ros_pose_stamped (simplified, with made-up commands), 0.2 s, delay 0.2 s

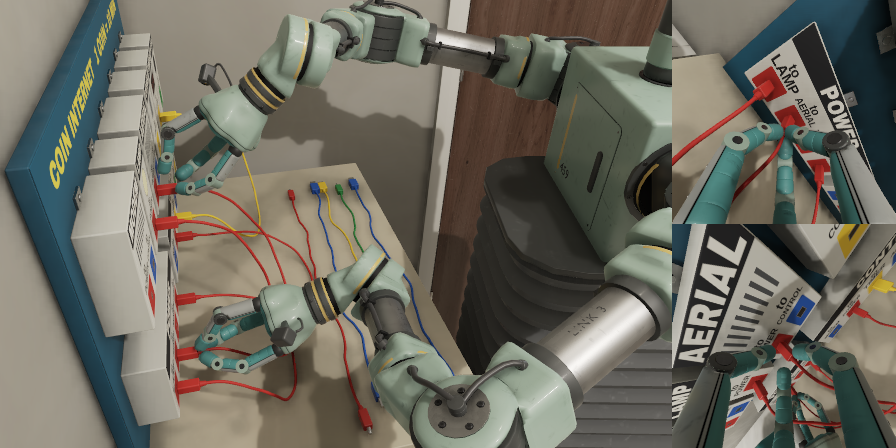R 678 58 1124, 73 19 -66, -64 -17 -75, 24, tips 0 -20 146, 18 10 147, -17 10 147. L 630 212 945, 92 24 -32, 31 8 95, 4, tips 0 10 145, 9 -4 146, -9 -4 146. Base. Camera 449 703 1504, 2 -81 -58, -100 -2 0
right_pose: {position: {x: 0.6779, y: 0.0585, z: 1.1238}, orientation: {x: -0.722, y: 0.555, z: -0.255, w: 0.325}}
right_gripper: {position: 0.0239}
right_thumb: {thumb_x: 0.0000, thumb_y: -0.0196, thumb_z: 0.1463}
right_index: {index_x: 0.0177, index_y: 0.0097, index_z: 0.1467}
right_middle: {middle_x: -0.0175, middle_y: 0.0100, middle_z: 0.1467}
left_pose: {position: {x: 0.6300, y: 0.2117, z: 0.9453}, orientation: {x: 0.496, y: 0.641, z: 0.463, w: 0.357}}
left_gripper: {position: 0.0035}
left_thumb: {thumb_x: 0.0000, thumb_y: 0.0097, thumb_z: 0.1448}
left_index: {index_x: 0.0087, index_y: -0.0044, index_z: 0.1460}
left_middle: {middle_x: -0.0090, middle_y: -0.0036, middle_z: 0.1462}
base: {forward: 0.0000, left: 0.0000, turn_left: 0.000}

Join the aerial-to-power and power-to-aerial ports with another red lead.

right_pose: {position: {x: 0.6767, y: 0.0584, z: 1.1249}, orientation: {x: -0.722, y: 0.554, z: -0.255, w: 0.325}}
right_gripper: {position: 0.0237}
right_index: {index_x: 0.0175, index_y: 0.0097, index_z: 0.1467}
right_middle: {middle_x: -0.0177, middle_y: 0.0097, middle_z: 0.1468}
left_pose: {position: {x: 0.6304, y: 0.2121, z: 0.9465}, orientation: {x: 0.495, y: 0.641, z: 0.465, w: 0.358}}
left_gripper: {position: 0.0233}
left_thumb: {thumb_x: 0.0000, thumb_y: 0.0182, thumb_z: 0.1467}
left_index: {index_x: 0.0178, index_y: -0.0098, index_z: 0.1468}
left_middle: {middle_x: -0.0170, middle_y: -0.0096, middle_z: 0.1472}
base: {forward: 0.0002, left: 0.0000, turn_left: 0.000}
